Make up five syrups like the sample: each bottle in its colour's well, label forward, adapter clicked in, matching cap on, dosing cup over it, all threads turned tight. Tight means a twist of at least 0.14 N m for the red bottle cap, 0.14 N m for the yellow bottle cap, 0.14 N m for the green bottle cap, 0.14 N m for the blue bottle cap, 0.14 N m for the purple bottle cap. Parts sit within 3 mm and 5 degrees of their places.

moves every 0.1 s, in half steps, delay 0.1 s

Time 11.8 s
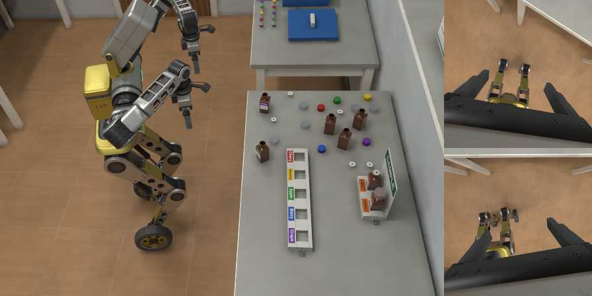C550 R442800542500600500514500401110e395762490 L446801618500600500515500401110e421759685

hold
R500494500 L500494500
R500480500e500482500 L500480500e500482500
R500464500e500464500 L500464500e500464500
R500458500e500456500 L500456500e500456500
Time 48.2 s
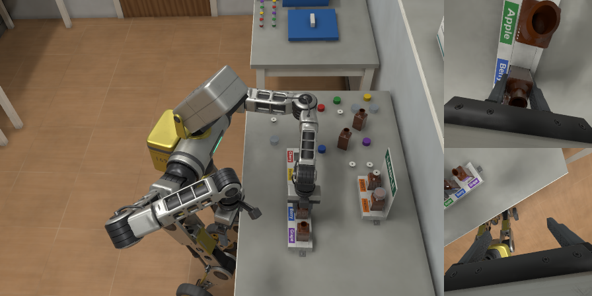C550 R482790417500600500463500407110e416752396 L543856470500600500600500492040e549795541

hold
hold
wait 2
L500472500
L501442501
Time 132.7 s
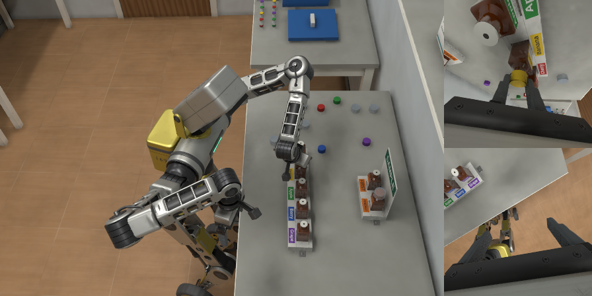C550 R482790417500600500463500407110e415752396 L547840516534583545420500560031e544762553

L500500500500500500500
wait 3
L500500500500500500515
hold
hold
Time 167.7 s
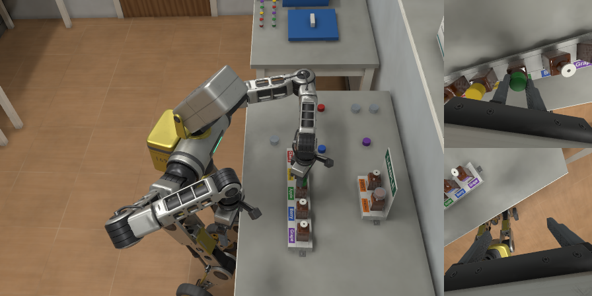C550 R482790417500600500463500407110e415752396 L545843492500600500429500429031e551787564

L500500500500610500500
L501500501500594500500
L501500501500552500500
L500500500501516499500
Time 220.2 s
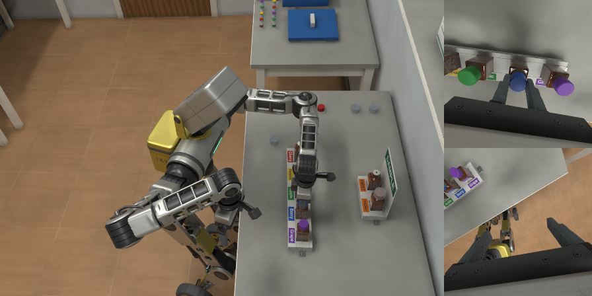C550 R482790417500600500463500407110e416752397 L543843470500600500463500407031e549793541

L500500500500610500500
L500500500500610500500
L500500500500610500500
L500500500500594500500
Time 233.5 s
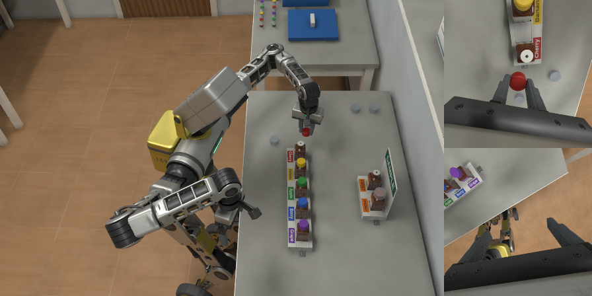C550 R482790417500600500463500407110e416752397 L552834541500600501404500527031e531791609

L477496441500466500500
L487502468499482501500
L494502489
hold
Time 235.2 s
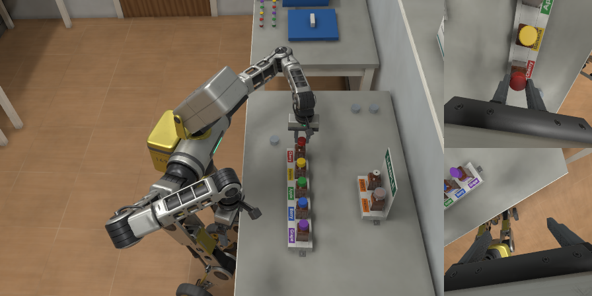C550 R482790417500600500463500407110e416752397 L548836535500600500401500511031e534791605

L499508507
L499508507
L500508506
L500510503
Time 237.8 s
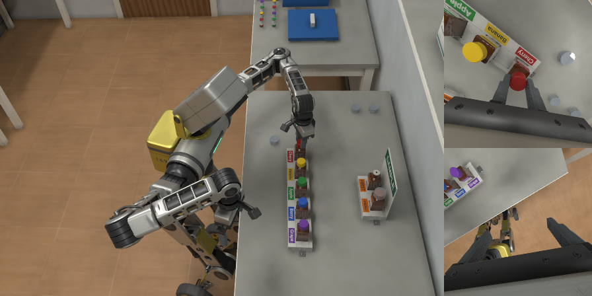C550 R482790418500600500463500407110e416752397 L548841537500600500488500599031e533793607

L501506499500612500500
L501506499500612500500
L501506499500612500500
L501506499499612501500e496496501
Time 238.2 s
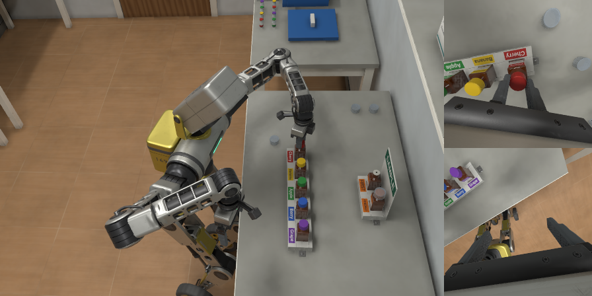C550 R482790417500600500463500407110e416752397 L548841537500600501564500577031e533794607

L501506499499610501500
L501506499499610499500
L501506499499612499500
L501506499499612501500
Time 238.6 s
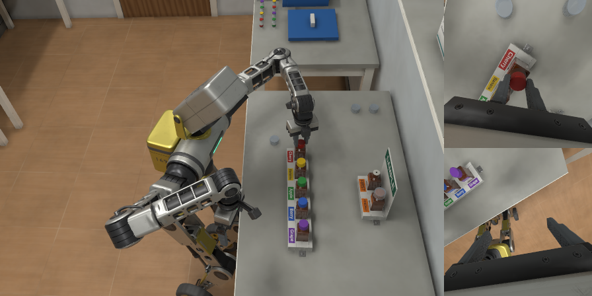C550 R482790417500600500463500407110e416752397 L548841537500600500599500516031e533793607

L501506499500612500500
L501506499500612500500
L501506499500612500500
L501506499500612500500e500498503
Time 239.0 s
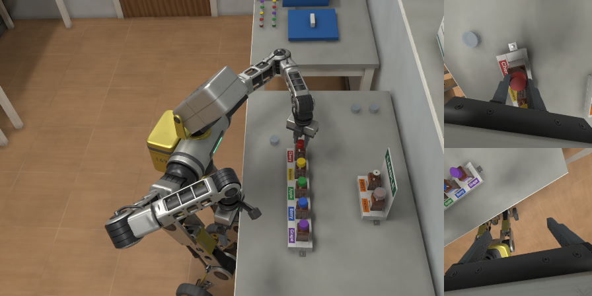C550 R482790417500600500463500407110e416752397 L548841537500600500573500431031e533795607

L500506500500612500500
L500506500500612500500
L500506500499612501500
L501506499500612500500
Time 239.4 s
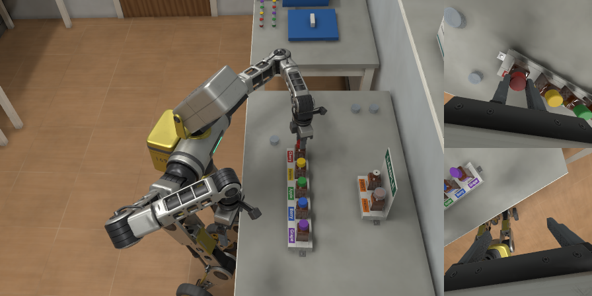C550 R482790417500600500463500407110e416752396 L548842537500600500500500400031e533795607

L501506499500610500500
L501506499500612500500e501498501
L500506500500612500500
L500506500500604500500
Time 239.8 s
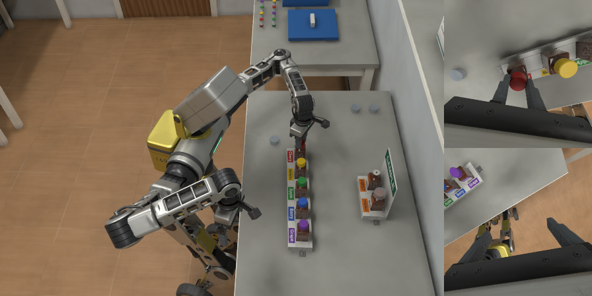C550 R482790417500600500463500407110e416752396 L548842537500600500434500425031e533795607

L500506500500566500500
L501506499500526500500
hold
hold
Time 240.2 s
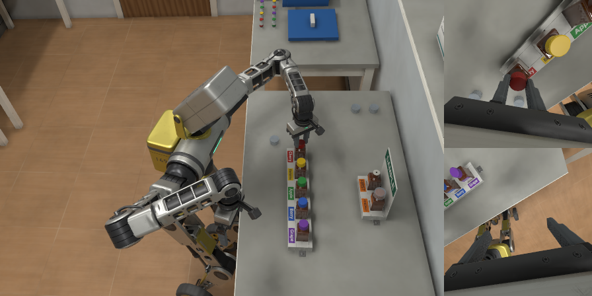C550 R482790417500600500463500407110e416752397 L548842537500600500410500456031e533795607

L500500500
hold
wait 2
L501500499500500500515
hold
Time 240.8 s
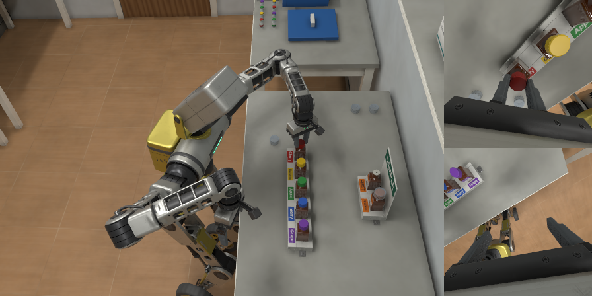C550 R482790417500600500463500407110e416752397 L548842537500600500410500456031e533795607

hold
hold
L500500500500496500500
L500502500500464500500
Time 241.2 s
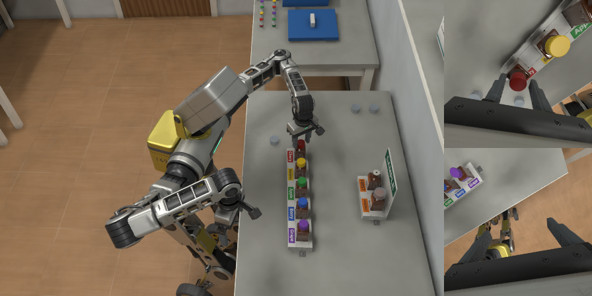C550 R482790417500600500463500407110e416752397 L548842537500600500410500455046e533795607

L500506500500422500500
L500506500500398500500
L500502500500392500500
L500500500500390500500
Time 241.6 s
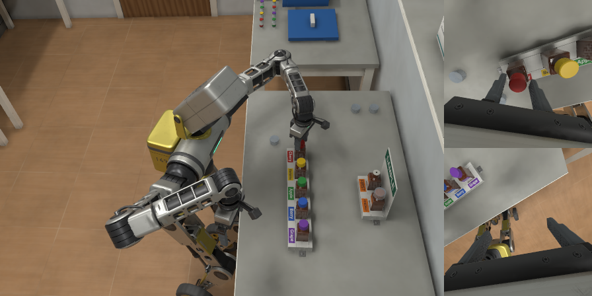C550 R482790417500600500463500407110e416752397 L548842537500600500458500409046e533796607

L500500500500390500500e500494503
L500500500500390500500
L500500500499390499500
L500500500500390500500
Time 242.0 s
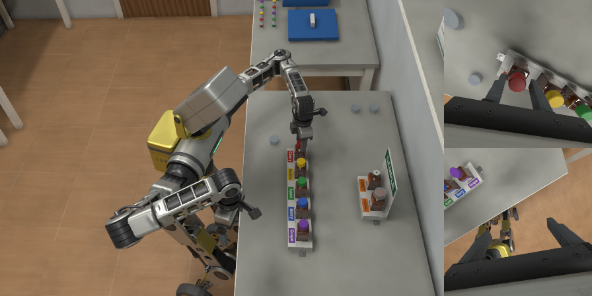C550 R482790417500600500463500407110e416752397 L548842537500600500537500407046e533795607

L500500500500390500500
L500500500500390500500
L500500500500390500500e500494503
L500500500500390500500
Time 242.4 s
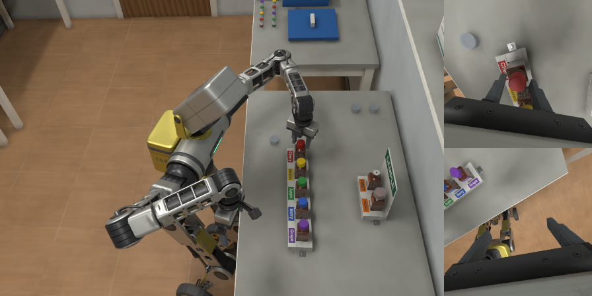C550 R482790417500600500463500407110e416752397 L548842537500600500589500454046e533796607

L500500500500392500500
L500500500500392500500
L500500500500390500500
L500500500500390500500
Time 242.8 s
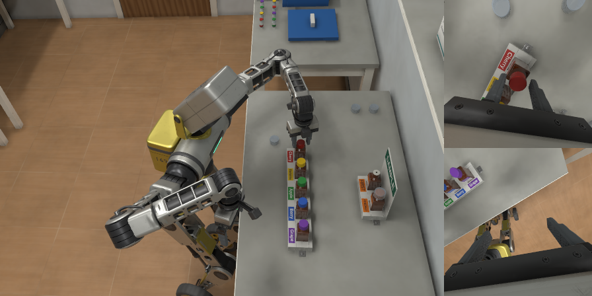C550 R482790417500600500463500407110e416752397 L548842537500600500595500532046e533795607

L500500500500394500500e501494501
L500500500500426500500
L500500500500470500460
L499502501500494500460
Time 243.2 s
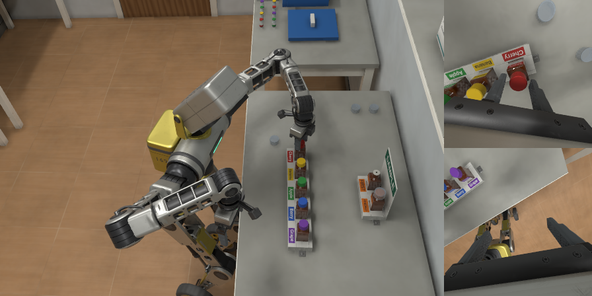C550 R482790417500600500463500407110e416752396 L548842537500600500557500582038e533794607

L499500501500500500462
hold
L500500500500504500500
L500500500500536500500
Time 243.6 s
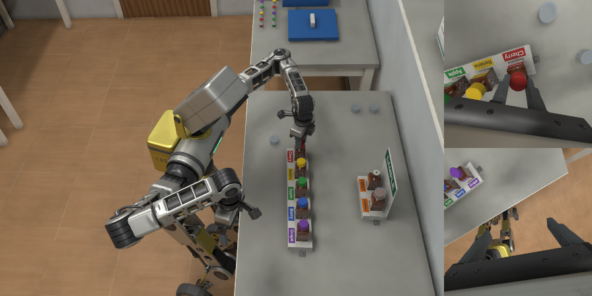C550 R482790417500600500463500407110e416752396 L548842537500600500558500582031e533794607

L500500500500580500500
L500502500501604499500
L500502500501608499500
L501502501500610500500
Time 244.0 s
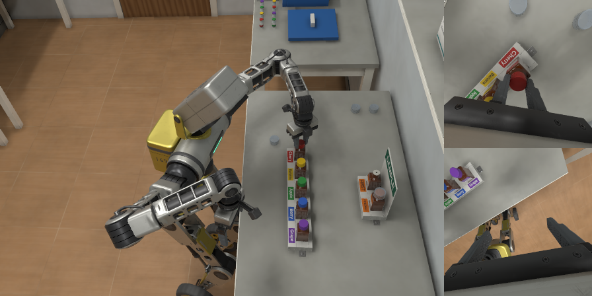C550 R482790417500600500463500407110e415752396 L548842537500600500596500528031e533795607

L501502501500610500500e500496503
L501502501501610499500
L503502500500610497500
L503502500499610499500
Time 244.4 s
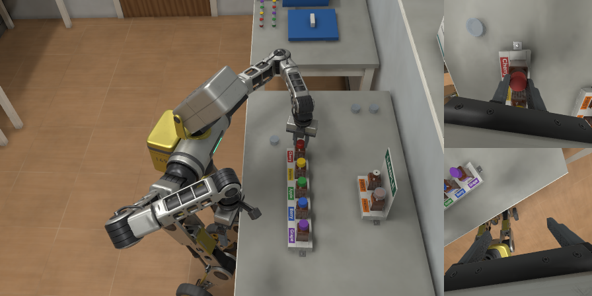C550 R482790417500600500463500407110e415752397 L548843537500600500591500458031e533795607

L503502500500608500500
L503502500501608499500
L503502500500610497500e500494503
L503502500499610499500
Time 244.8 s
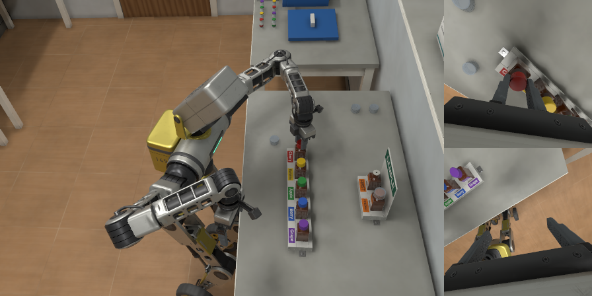C550 R482790417500600500463500407110e416752397 L548843537500600500523500403031e533795607

L503502500499610499500
L503502500499610499500
L501502499499610499500
L501502499500610500500
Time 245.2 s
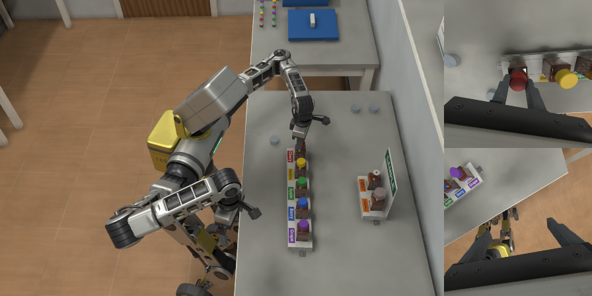C550 R482790417500600500463500407110e416752397 L548843537500600500445500416031e533796607

L501502499500608500500
L501502499499574499500
L500502500499530499500
hold
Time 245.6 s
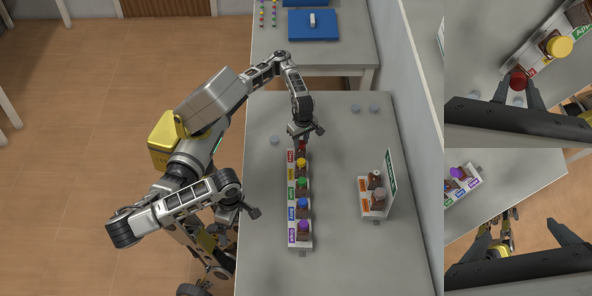C550 R482790417500600500463500407110e416752397 L548843537500600500411500455031e533796607

hold
L501500499500500500515
hold
hold
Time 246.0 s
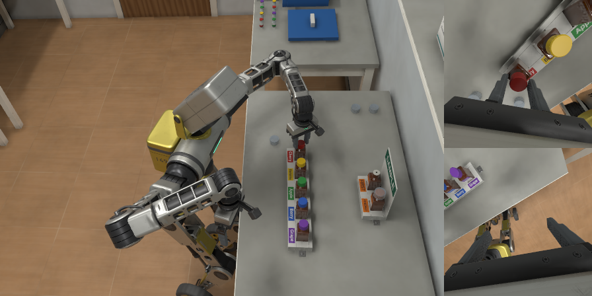C550 R482790417500600500463500407110e416752397 L548843537500600500410500456046e533796607

hold
L500500500500482500500e501490499
L500500500500442500500
L500500500500406500500
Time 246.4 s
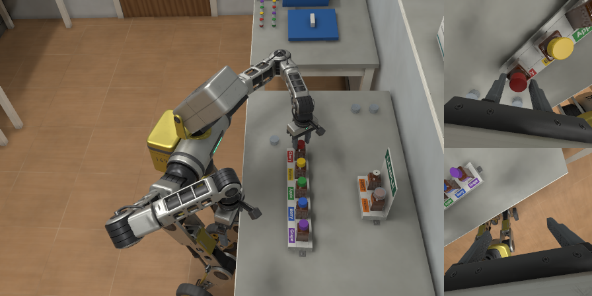C550 R482790417500600500463500407110e416752397 L548843537500600500415500447046e533796607

L500500500500392500500
L500500500500392500500
L500500500500392500500
L500500500500390500500
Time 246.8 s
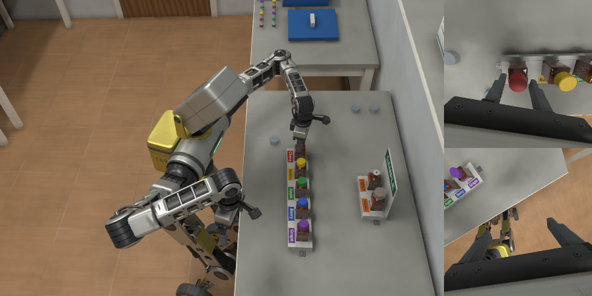C550 R482790417500600500463500407110e416752397 L548843537500600500487500401046e533796607

L500500500500390500500e500494503
L500500500500390500500
L500500500500390500500
L500500500500390500500
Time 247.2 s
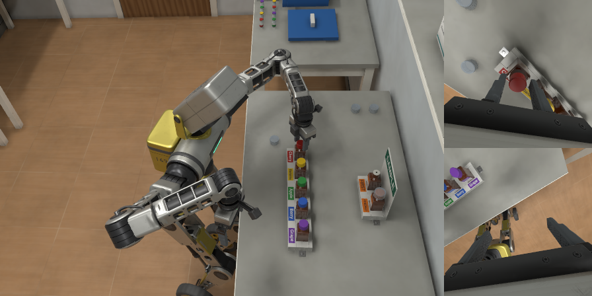C550 R482790417500600500463500407110e416752397 L548843537500600500563500423046e533795607

L500500500500390500500
L500500500500390500500
L500500500500392500500e500496503
L500500500500392500500
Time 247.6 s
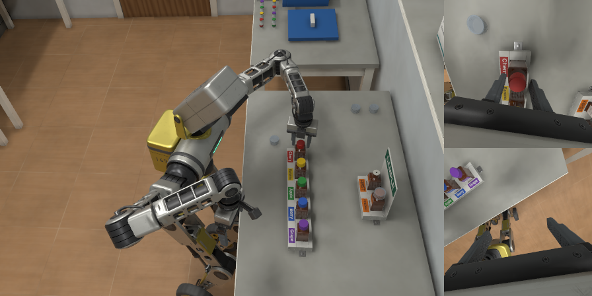C550 R482790417500600500463500407110e416752397 L548843537500600500600500492046e533795607

L500500500500390500500
L500500500500390500500
L500500500500390500500
L500500500500408500500e501494501
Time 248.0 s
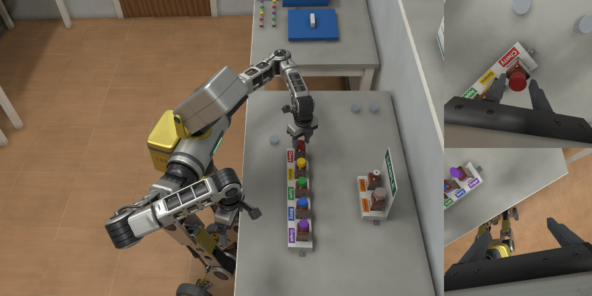C550 R482790417500600500463500407110e416752397 L548843537500600500574500567046e533795607

L500500500500448500500
L500500500500484500460
L499502501500498500460
L500500500500500500460
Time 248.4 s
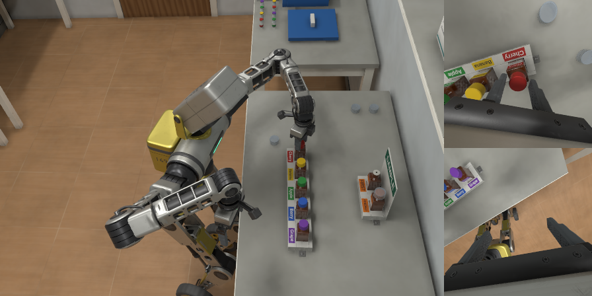C550 R482790417500600500463500407110e416752397 L548843537500600500557500582032e533794607

L500500500500502500490
L500500500500518500490
L500500500500556500490
L500500500500590500500
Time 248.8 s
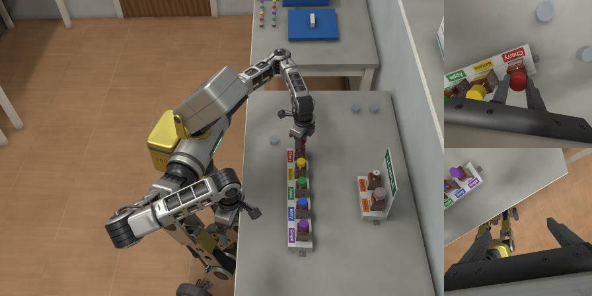C550 R482790417500600500463500407110e416752397 L548843537500600500565500576031e533795607

L500502500499604499500
L500502500499606499500
L501502499500606500500e501498501
L501502499500608500500
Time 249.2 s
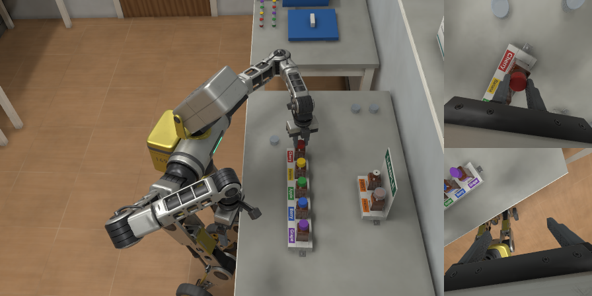C550 R482790417500600500463500407110e416752397 L548843537500600500600500501031e533795607

L503502500500608500500
L501502501499606499500
L501502501499606499500
L503502500499606499500e500496500
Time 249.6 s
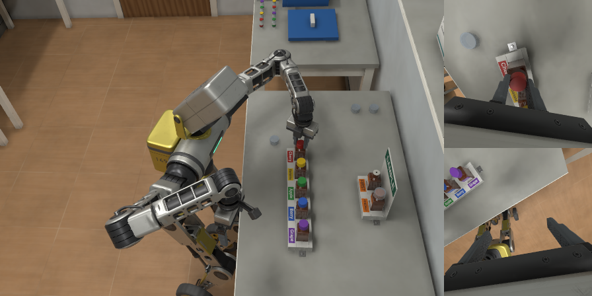C550 R482790417500600500463500407110e416752397 L548843537500600500571500430031e533796607

L503502500500606500500
L503502500501606499500
L500502500500608497500
L500502500499608499500
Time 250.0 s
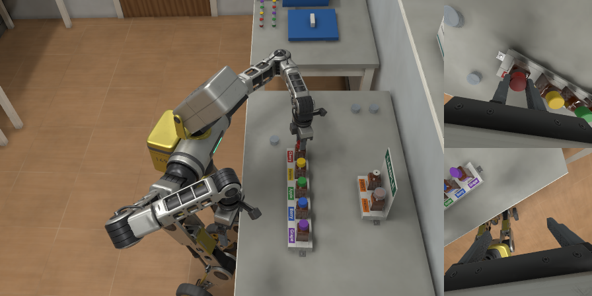C550 R482790417500600500463500407110e416752397 L548843537500600500510500401031e533795607

L503502500500606500500
L503502500500606500500e501494499
L501502499500606500500
L501502499499596499500
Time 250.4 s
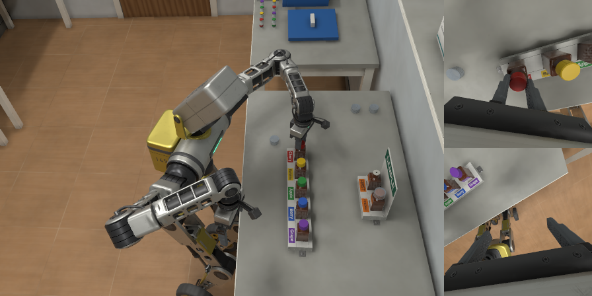C550 R482790418500600500463500407110e416752397 L548843537500600500430500428032e533795607

L501502499499568499500
L500500500500538500500
hold
L501500501500508500500
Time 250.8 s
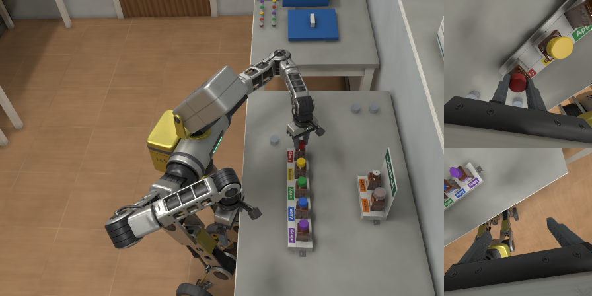C550 R482790417500600500463500407110e415752397 L548843537500600500411500454031e533796607

hold
hold
L501500501501502499515
hold
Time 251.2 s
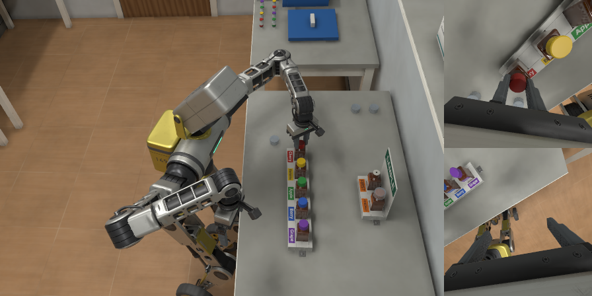C550 R482790417500600500463500407110e415752397 L548843537500600500411500455036e533796607

hold
hold
hold
hold
L499476499500498500500
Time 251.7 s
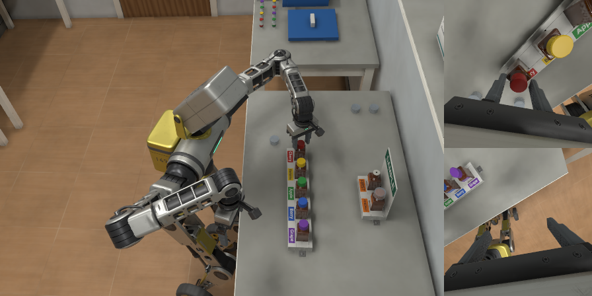C550 R482790417500600500463500407110e416752397 L548843537501600500410500456046e533796607

L497452489500492500500
L497454455500464500500
L495474422500432500500
L492494408500420500500e553490417
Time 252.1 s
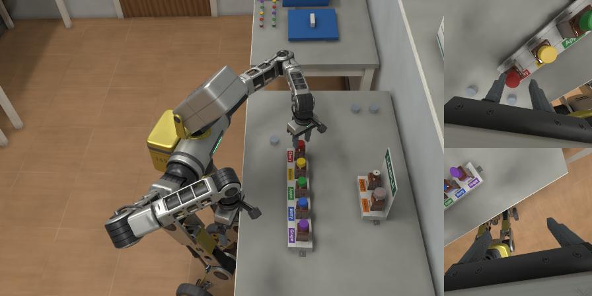C550 R482790418500600500463500407110e416752397 L548835531500600500420500440046e536793603

L492508414499424501500e543492419
L494522441499448501500
L497532472500474500500
L498534490
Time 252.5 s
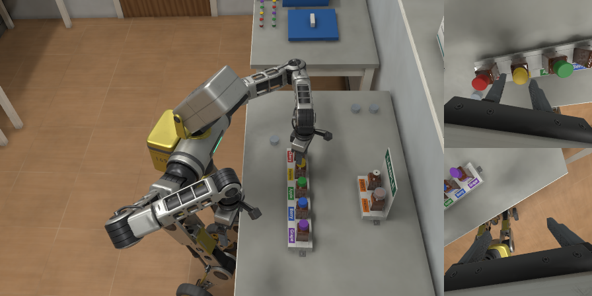C550 R482790417500600500463500407110e415752396 L546839515500600500456500410046e546793586

L500530497499498499500
L500518500
L500508503
hold
